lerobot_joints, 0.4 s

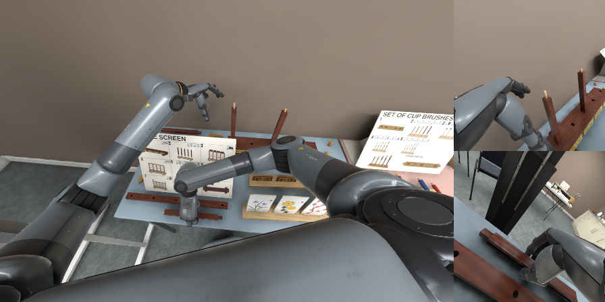R joints 54 17 -88 90 93 -68 -86, 294 87 19, 0 0 -100, -95 30 0, 19, tips 17 28 124, 25 64 125, 6 63 125, -13 40 66. L joints 42 27 -35 102 53 -57 24, 611 -63 331, -2 -46 -89, -77 57 -28, 96, tips 17 13 122, 29 -106 123, 6 -107 125, -13 -40 67. Torso joints 757. Base. Head -12 55. Camera 121 -15 721, 56 -12 -82, -21 -98 0
{"right_j1.pos": 54.2, "right_j2.pos": 16.9, "right_j3.pos": -88.2, "right_j4.pos": 89.9, "right_j5.pos": 93.0, "right_j6.pos": -67.6, "right_j7.pos": -86.5, "right_grip.pos": 20, "right_thumb_x.pos": 17.1, "right_thumb_y.pos": 28.1, "right_thumb_z.pos": 123.9, "right_index_x.pos": 25.1, "right_index_y.pos": 64.2, "right_index_z.pos": 124.6, "right_middle_x.pos": 5.6, "right_middle_y.pos": 63.3, "right_middle_z.pos": 125.3, "right_ring_x.pos": -13.1, "right_ring_y.pos": 40.4, "right_ring_z.pos": 66.5, "left_j1.pos": 42.0, "left_j2.pos": 27.3, "left_j3.pos": -35.4, "left_j4.pos": 102.4, "left_j5.pos": 53.3, "left_j6.pos": -57.1, "left_j7.pos": 23.8, "left_grip.pos": 100, "left_thumb_x.pos": 16.9, "left_thumb_y.pos": 13.0, "left_thumb_z.pos": 121.8, "left_index_x.pos": 29.1, "left_index_y.pos": -106.0, "left_index_z.pos": 123.5, "left_middle_x.pos": 5.6, "left_middle_y.pos": -106.9, "left_middle_z.pos": 124.6, "left_ring_x.pos": -13.1, "left_ring_y.pos": -39.9, "left_ring_z.pos": 67.0, "t1.pos": 757.0, "forward.pos": 0.0, "left.pos": 0.0, "turn_left.pos": 0.0, "pan.pos": -11.9, "tilt.pos": 55.0}

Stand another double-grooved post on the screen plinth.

{"right_j1.pos": 54.4, "right_j2.pos": 17.1, "right_j3.pos": -88.1, "right_j4.pos": 90.5, "right_j5.pos": 93.1, "right_j6.pos": -67.8, "right_j7.pos": -86.1, "right_grip.pos": 2, "right_thumb_x.pos": 19.0, "right_thumb_y.pos": 48.7, "right_thumb_z.pos": 116.9, "right_index_x.pos": 23.9, "right_index_y.pos": 55.6, "right_index_z.pos": 121.8, "right_middle_x.pos": 5.6, "right_middle_y.pos": 52.5, "right_middle_z.pos": 120.4, "right_ring_x.pos": -13.1, "right_ring_y.pos": 40.4, "right_ring_z.pos": 64.5, "left_j1.pos": 42.0, "left_j2.pos": 27.3, "left_j3.pos": -35.4, "left_j4.pos": 102.4, "left_j5.pos": 53.3, "left_j6.pos": -57.1, "left_j7.pos": 23.8, "left_grip.pos": 100, "left_thumb_x.pos": 16.9, "left_thumb_y.pos": 12.7, "left_thumb_z.pos": 121.9, "left_index_x.pos": 29.1, "left_index_y.pos": -106.0, "left_index_z.pos": 123.5, "left_middle_x.pos": 5.6, "left_middle_y.pos": -106.9, "left_middle_z.pos": 124.6, "left_ring_x.pos": -13.0, "left_ring_y.pos": -39.9, "left_ring_z.pos": 66.9, "t1.pos": 757.0, "forward.pos": 0.1, "left.pos": 0.0, "turn_left.pos": 0.0, "pan.pos": -12.0, "tilt.pos": 55.0}
